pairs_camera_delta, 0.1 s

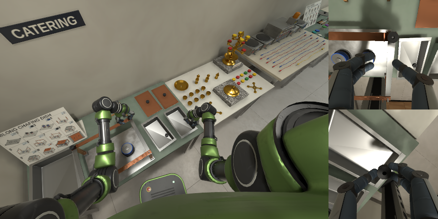R 201 103 990, 0 53 85, 95 26 -16, 20, tips 0 -18 144, 12 19 146, -12 19 146. L -250 68 862, 0 53 85, 88 -40 25, 37, tips 0 28 145, 12 -27 147, -12 -26 146. Base. Camera 1026, 0 -53 -85

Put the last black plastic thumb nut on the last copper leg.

R: position x=-1 y=+1 z=-2 rotation rx=-0.1 ry=+0.0 rz=+0.0 grip=-15 thumb thumb_x=+0 thumb_y=+12 thumb_z=-5 index index_x=+0 index_y=-12 index_z=-5 middle middle_x=+0 middle_y=-11 middle_z=-4 | L: position x=+0 y=+1 z=-2 rotation rx=+0.1 ry=+0.1 rz=+0.0 grip=-1 thumb thumb_x=+0 thumb_y=+0 thumb_z=+0 index index_x=+0 index_y=+0 index_z=+0 middle middle_x=+0 middle_y=+0 middle_z=+0 | base forward=+8 left=-37 turn_left=-5.8
